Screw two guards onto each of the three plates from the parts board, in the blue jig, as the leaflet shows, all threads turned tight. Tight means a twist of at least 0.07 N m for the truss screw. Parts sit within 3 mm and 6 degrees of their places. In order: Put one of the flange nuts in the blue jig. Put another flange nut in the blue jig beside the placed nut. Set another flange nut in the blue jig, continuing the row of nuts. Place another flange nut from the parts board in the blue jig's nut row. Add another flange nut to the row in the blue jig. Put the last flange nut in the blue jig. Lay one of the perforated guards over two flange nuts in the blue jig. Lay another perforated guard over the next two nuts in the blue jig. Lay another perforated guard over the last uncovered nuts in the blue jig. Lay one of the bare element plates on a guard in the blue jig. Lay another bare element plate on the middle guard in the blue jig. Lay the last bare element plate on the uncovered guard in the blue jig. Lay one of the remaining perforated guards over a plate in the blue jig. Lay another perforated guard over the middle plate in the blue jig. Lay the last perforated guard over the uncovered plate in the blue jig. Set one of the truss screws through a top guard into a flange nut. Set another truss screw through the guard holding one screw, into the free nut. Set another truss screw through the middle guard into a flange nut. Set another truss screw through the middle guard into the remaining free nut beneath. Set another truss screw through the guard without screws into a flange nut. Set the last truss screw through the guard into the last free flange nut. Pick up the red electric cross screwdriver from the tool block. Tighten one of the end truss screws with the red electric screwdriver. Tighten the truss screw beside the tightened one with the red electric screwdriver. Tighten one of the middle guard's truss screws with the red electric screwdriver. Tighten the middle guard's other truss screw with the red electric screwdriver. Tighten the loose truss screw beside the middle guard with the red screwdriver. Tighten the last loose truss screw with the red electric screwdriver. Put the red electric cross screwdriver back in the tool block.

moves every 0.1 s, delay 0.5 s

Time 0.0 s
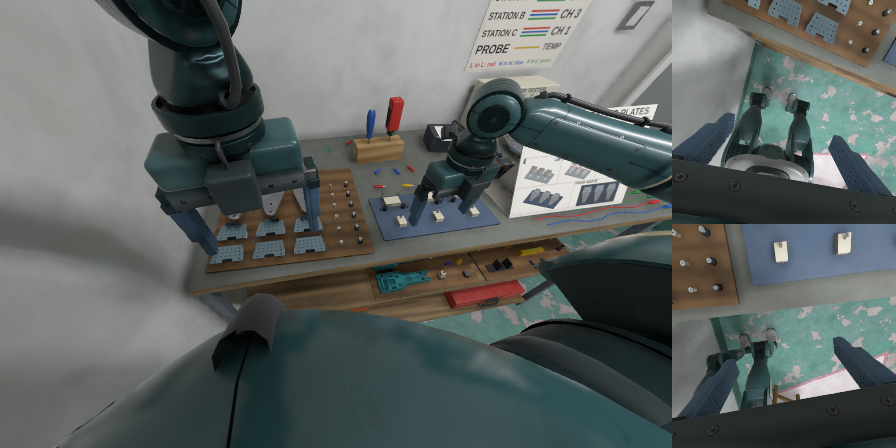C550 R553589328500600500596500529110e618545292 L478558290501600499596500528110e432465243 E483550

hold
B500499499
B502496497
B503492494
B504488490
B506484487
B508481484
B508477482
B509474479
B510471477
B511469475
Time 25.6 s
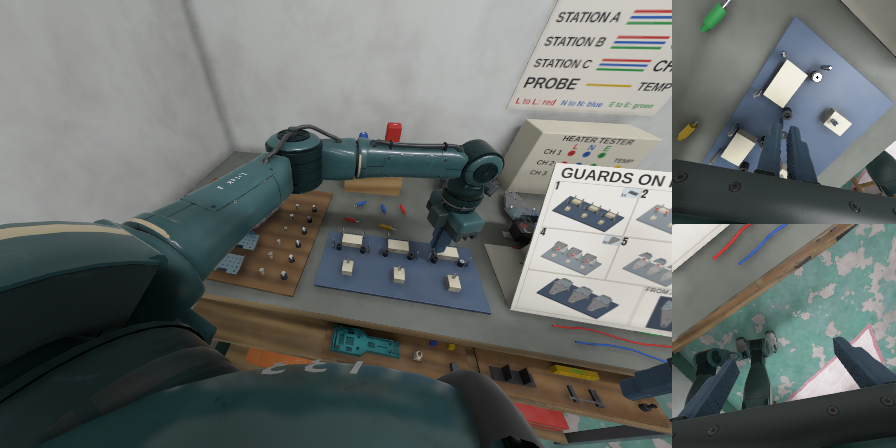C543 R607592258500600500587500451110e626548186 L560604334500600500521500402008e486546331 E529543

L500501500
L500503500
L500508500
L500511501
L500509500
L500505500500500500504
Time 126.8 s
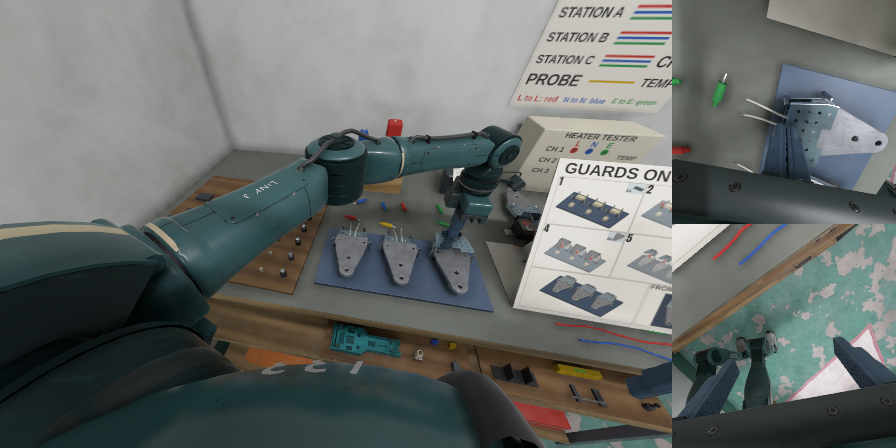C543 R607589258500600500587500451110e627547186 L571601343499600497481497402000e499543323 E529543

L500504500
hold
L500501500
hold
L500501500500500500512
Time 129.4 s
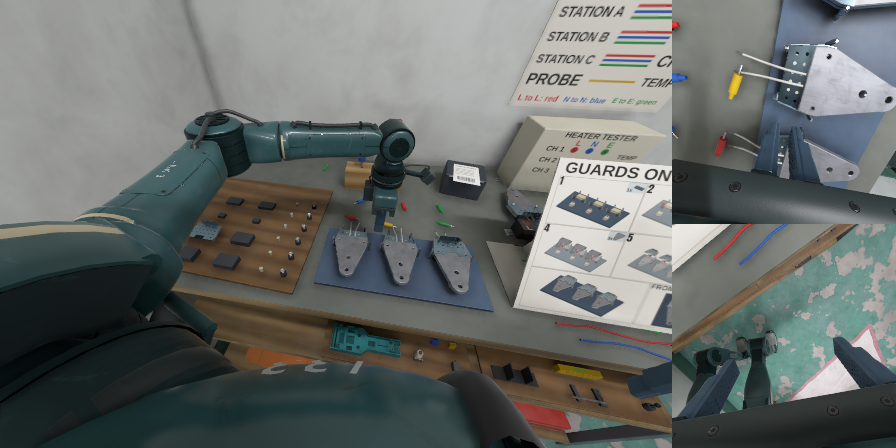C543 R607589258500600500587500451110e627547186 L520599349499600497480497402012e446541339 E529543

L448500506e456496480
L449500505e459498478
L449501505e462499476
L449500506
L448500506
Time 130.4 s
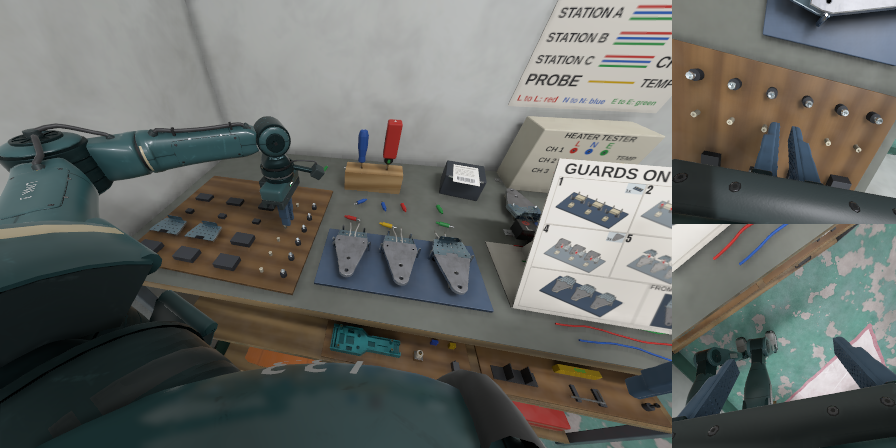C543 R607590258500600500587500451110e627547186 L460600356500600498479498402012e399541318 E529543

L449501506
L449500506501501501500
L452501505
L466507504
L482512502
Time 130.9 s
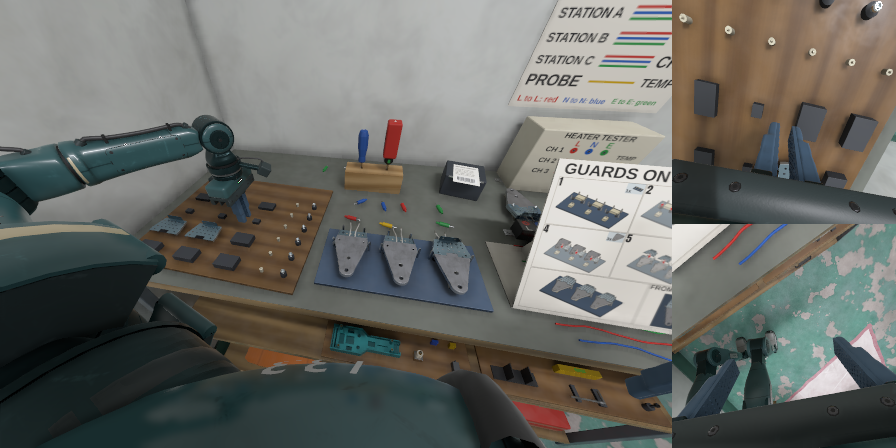C543 R607590258500600500587500451110e627547186 L435600359500600499478499402012e386541302 E529543

L493509501
hold
hold
hold
hold
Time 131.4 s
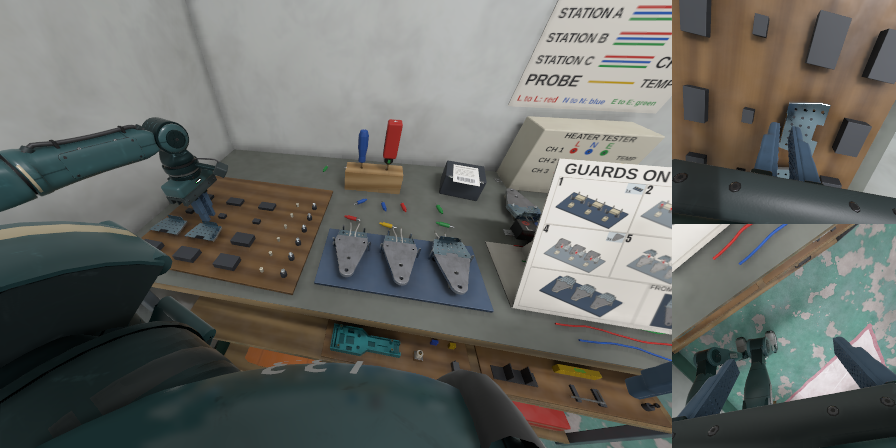C543 R607590258500600500587500451110e627547186 L414602362500600500477500403012e382540294 E529543

L501503500
L501506500
L500509500
L500510500
L500507500
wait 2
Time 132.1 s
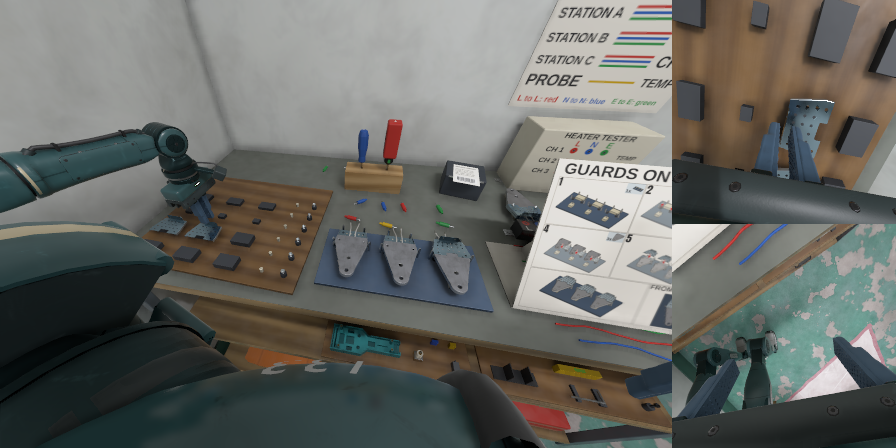C543 R607590258500600500587500451110e627547186 L414604362500600500477500403012e382540295 E529543

L500500500500500500488
hold
hold
hold
hold
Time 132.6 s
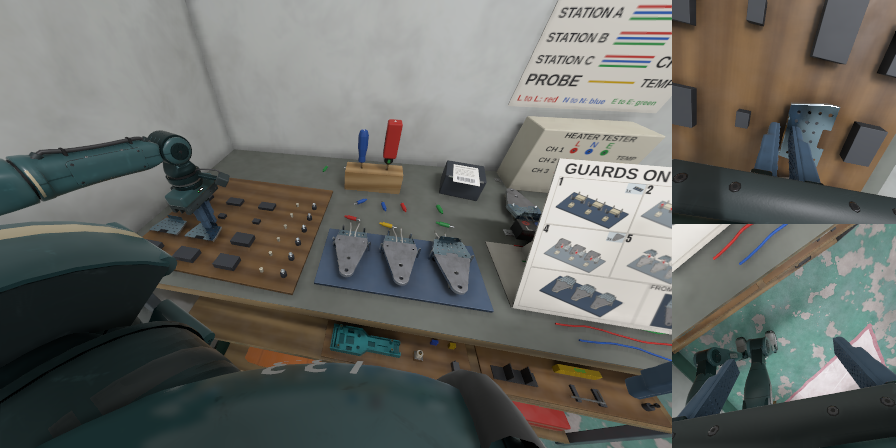C543 R607590258500600500587500451110e627547186 L414607362500600500477500403012e382540295 E529543

hold
L500489500
L502479500
L512479499
L524484497
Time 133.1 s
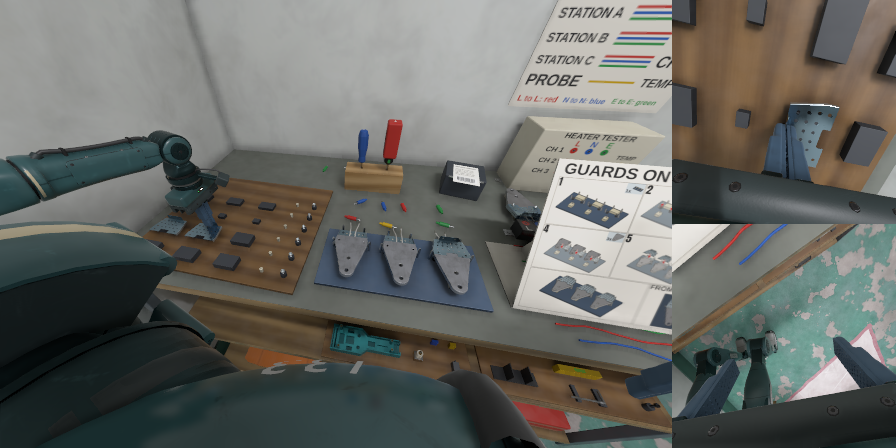C543 R607590258500600500587500451110e627547186 L414607362500600500477500403000e382540295 E529543

L538491497
L549497496499499500500
L554500495
L553500495
L553500495
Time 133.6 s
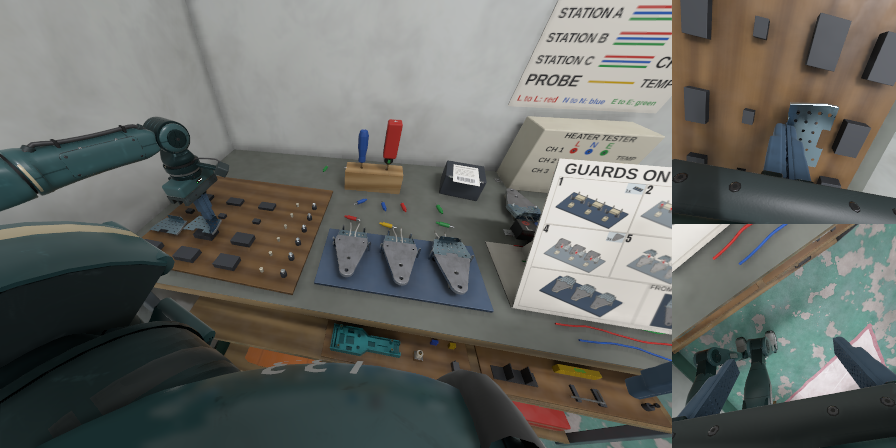C543 R607590258500600500587500451110e627547186 L419599362500600500477500403000e382540296 E529543

Re501500500 L553500495499499499500e523499529
L554500495
L553499496
L553501495
L553500495499500500500
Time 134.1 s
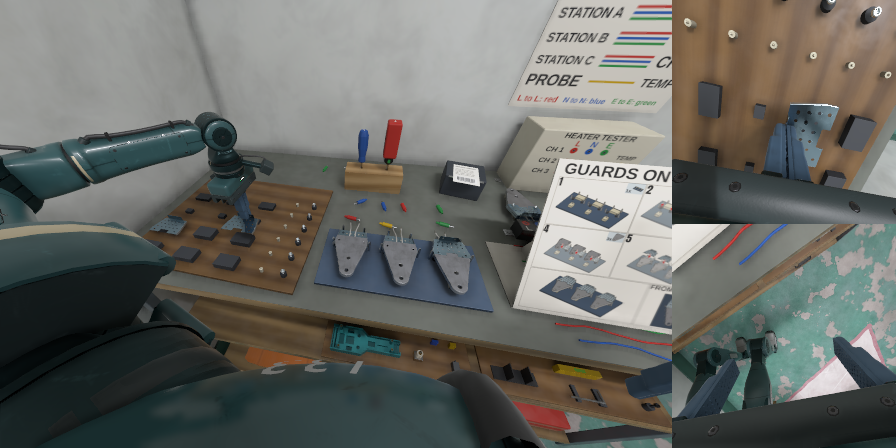C543 R607590258500600500587500451110e627547186 L447598359499600499478499402000e391542309 E529543

L553500495499499500500
L553500495
L553499495e543497522
L552499495
L553499495500500500500
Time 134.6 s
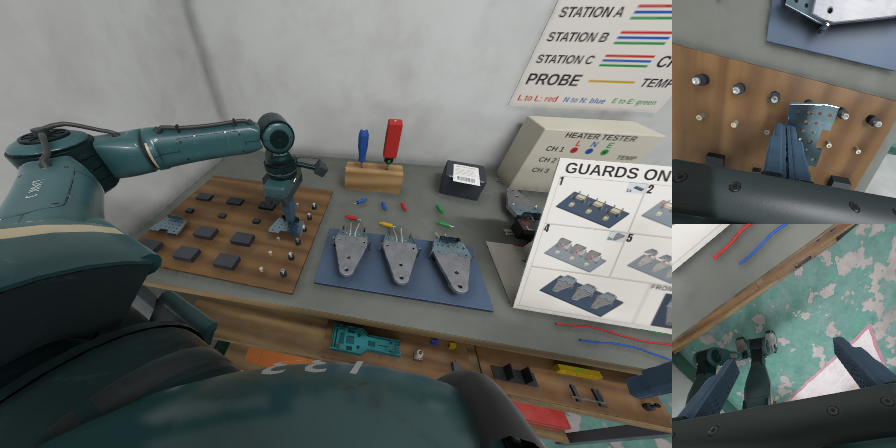C543 R607589258500600500587500451110e627547186 L477598356499600498479498402000e409541326 E529543

L553501495499499500500
L552500495
L553499495e550497505
L553500495
L549500496
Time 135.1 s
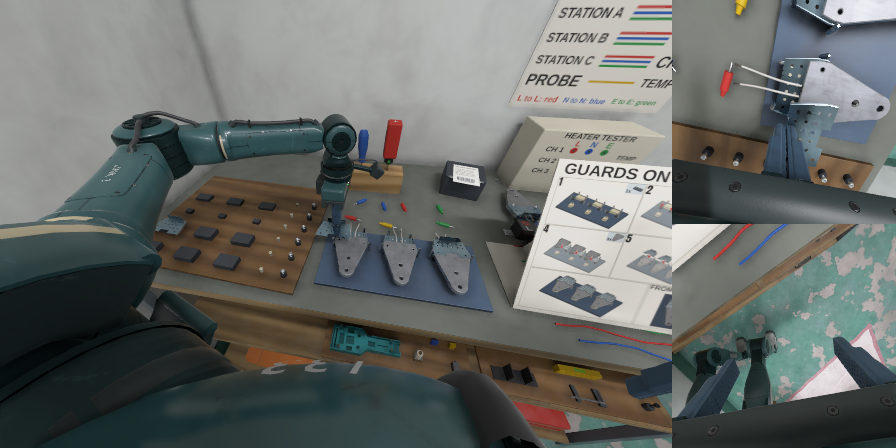C543 R607590258500600500587500451110e627547186 L509598352498600497480497402000e434541337 E529543

L536504497
L522507498
L509506500500499500500
L502502500
hold
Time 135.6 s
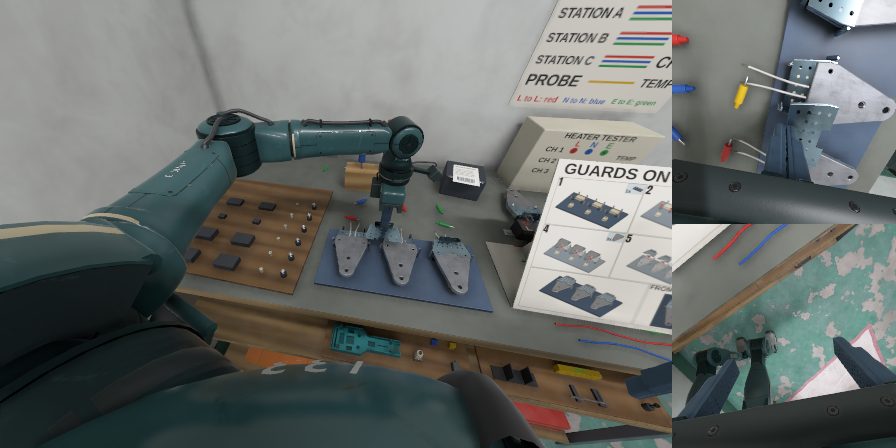C543 R607590258500600500587500451110e626547186 L535599350498600496481496402000e462541338 E529543

hold
L500501500
L500504500
L500507500
L500509500
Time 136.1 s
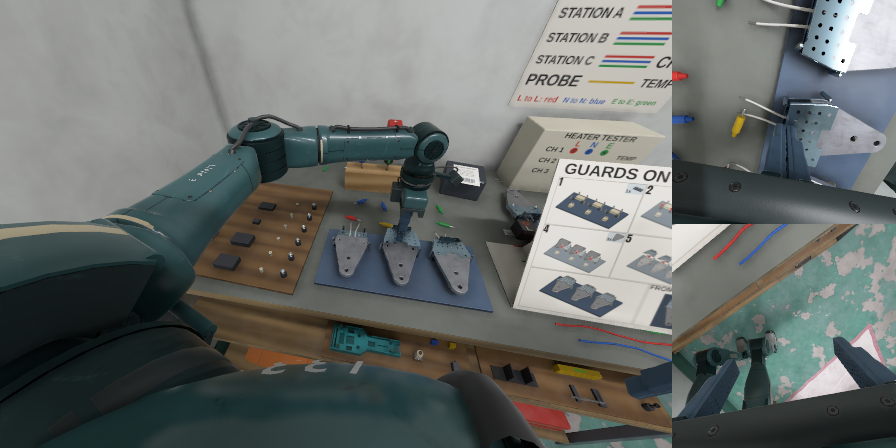C543 R607590258500600500587500451110e627547186 L541601349498600496482496402000e468543337 E529543

L500509500
L500507500
L500504500
hold
hold
L499502500
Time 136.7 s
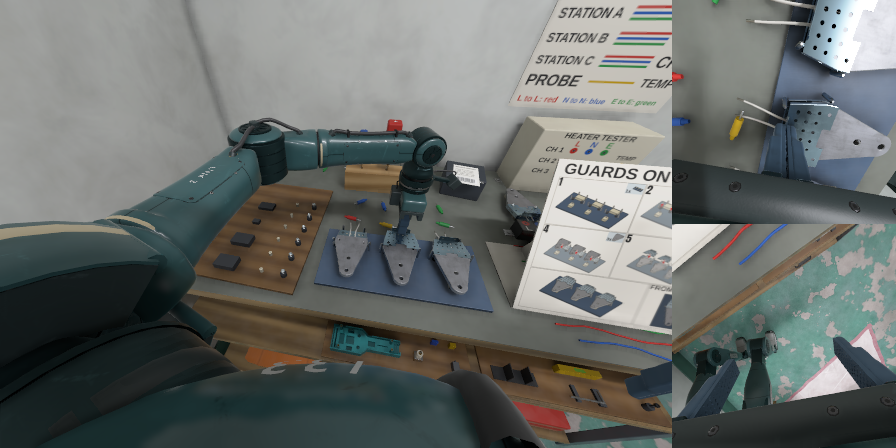C543 R607590258500600500587500451110e627547186 L541604349498600496482496402000e468545337 E529543

L499501500
hold
L499501500
L499501500500501499500
hold
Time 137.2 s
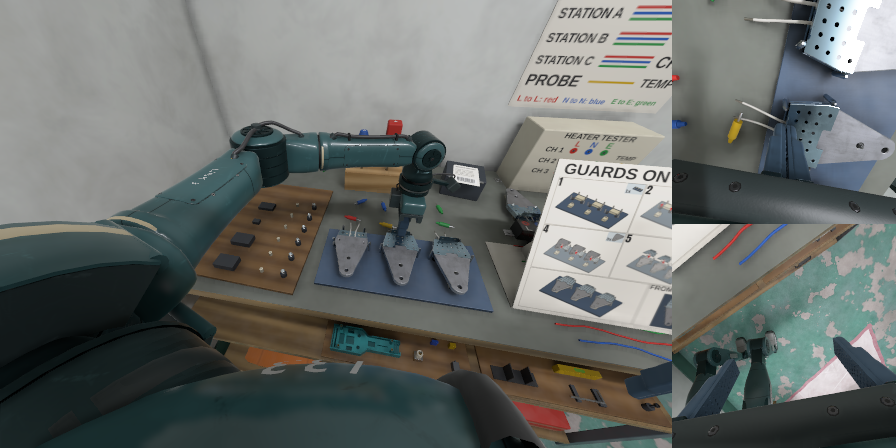C543 R607590258500600500587500451110e627547186 L541605349498600496481496402000e468545337 E529543

hold
L500500500
L501500500500499500500
hold
hold
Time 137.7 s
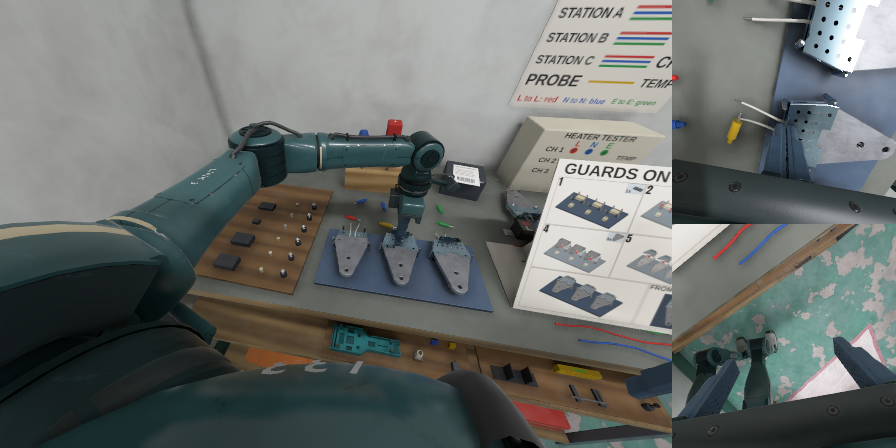C543 R607590258500600500587500451110e626547186 L541605349499600496481496402000e468545337 E529543

hold
hold
hold
L500501500
L500502500
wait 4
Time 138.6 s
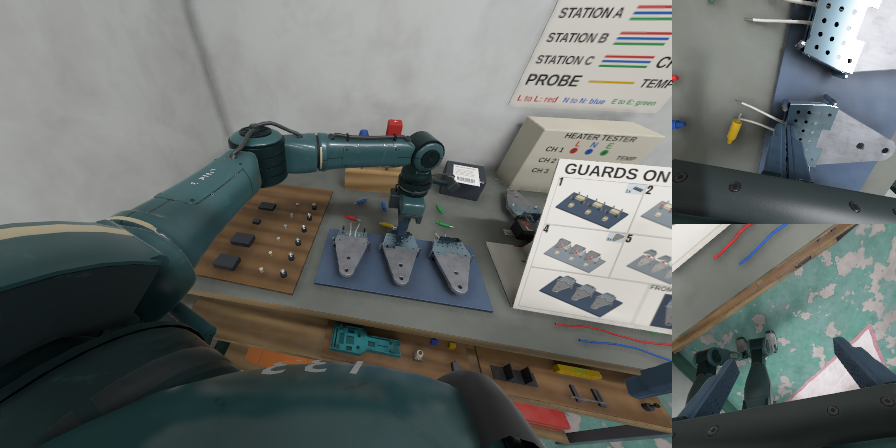C543 R607590258500600500587500451110e627547186 L541605349499600496482496402000e468545337 E529543

L500501500500500500512
hold
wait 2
L499496500
L500490500
L493486501
